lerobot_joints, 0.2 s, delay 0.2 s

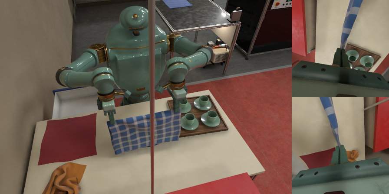R joints 113 35 -76 81 134 -129 2, 606 -220 1076, 20 0 -98, 98 -1 20, 3. L joints 117 14 -83 69 133 -123 8, 611 74 1075, 19 0 -98, -98 -2 -19, 2. Torso joints 238. Base. Camera 1210 -197 1774, -71 15 -69, 24 97 -2
{"right_j1.pos": 113.2, "right_j2.pos": 35.3, "right_j3.pos": -76.1, "right_j4.pos": 80.8, "right_j5.pos": 133.8, "right_j6.pos": -129.3, "right_j7.pos": 2.4, "right_grip.pos": 3, "left_j1.pos": 117.3, "left_j2.pos": 14.4, "left_j3.pos": -82.6, "left_j4.pos": 68.9, "left_j5.pos": 133.3, "left_j6.pos": -122.8, "left_j7.pos": 8.3, "left_grip.pos": 2, "t1.pos": 238.0, "forward.pos": 0.0, "left.pos": 0.0, "turn_left.pos": 0.0}

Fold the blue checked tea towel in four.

{"right_j1.pos": 112.2, "right_j2.pos": 31.2, "right_j3.pos": -74.6, "right_j4.pos": 72.0, "right_j5.pos": 130.1, "right_j6.pos": -129.1, "right_j7.pos": -3.2, "right_grip.pos": 5, "left_j1.pos": 116.2, "left_j2.pos": 10.0, "left_j3.pos": -81.2, "left_j4.pos": 58.3, "left_j5.pos": 130.1, "left_j6.pos": -122.9, "left_j7.pos": 1.9, "left_grip.pos": 0, "t1.pos": 238.1, "forward.pos": -27.9, "left.pos": 1.6, "turn_left.pos": 0.1}
